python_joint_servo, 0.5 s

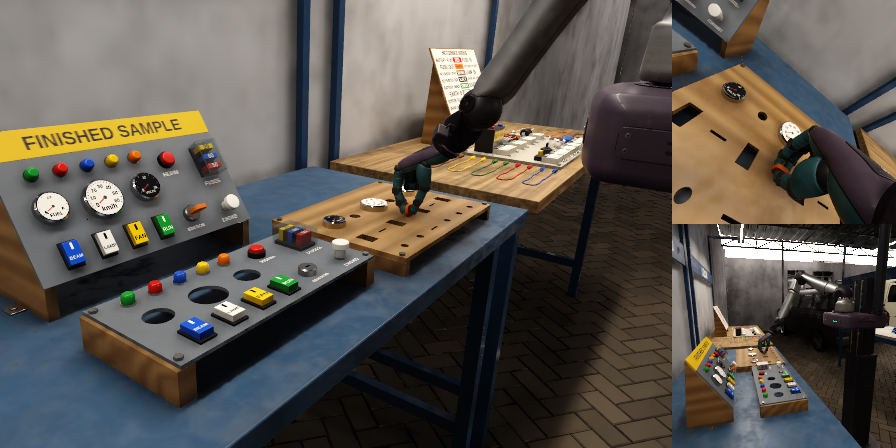R joints 60 69 28 98 -28 -9 -27, 510 -242 21, 0 0 -100, 100 0 0, 2, tips 15 39 124, 23 57 125, 6 56 125, -10 40 63, -21 39 57. Torso joints 867. Base. Camera 58 682 335, 53 -78 -33, -82 -57 4
arm.servo_j([1.046, 1.203, 0.480, 1.716, -0.482, -0.158, -0.463])
arm.gripper.move(0.002)
arm.move_thumb(0.015, 0.039, 0.124)
arm.move_index(0.023, 0.057, 0.125)
arm.move_middle(0.006, 0.056, 0.125)
arm.move_ring(-0.010, 0.040, 0.063)
arm.move_little(-0.021, 0.039, 0.057)
torso.move(0.867)
base.move(0.000, 0.000, 0.000)

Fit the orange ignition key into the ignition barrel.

arm.servo_j([1.054, 1.154, 0.495, 1.743, -0.475, -0.137, -0.453])
arm.gripper.move(0.000)
arm.move_thumb(0.017, 0.056, 0.118)
arm.move_index(0.022, 0.049, 0.123)
arm.move_middle(0.005, 0.047, 0.122)
arm.move_ring(-0.010, 0.040, 0.059)
arm.move_little(-0.021, 0.039, 0.054)
